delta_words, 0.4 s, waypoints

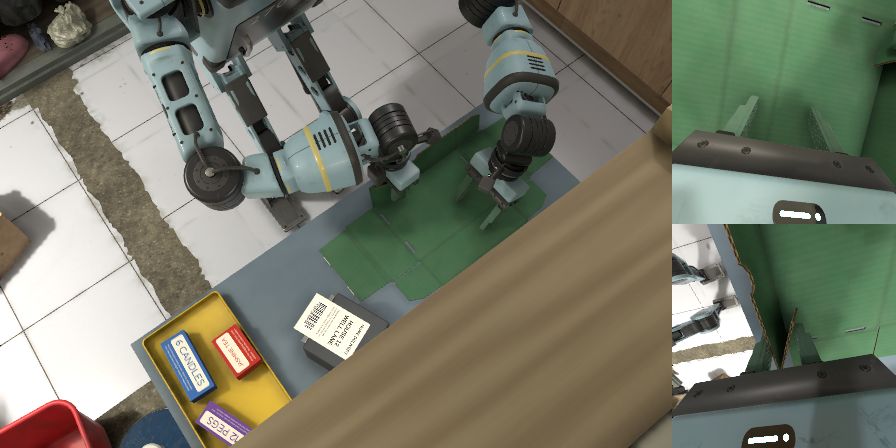R 48 1089 567, 0 100 0, 60 0 -80, 31. L 215 1116 526, -35 90 -25, -58 0 81, 69. Base. Camera 1914, -5 91 41, 100 6 0

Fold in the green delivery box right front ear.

R right 3 away 2 close 22 L left 2 down 11 away 1 tipaway 1 open 1 B500500500
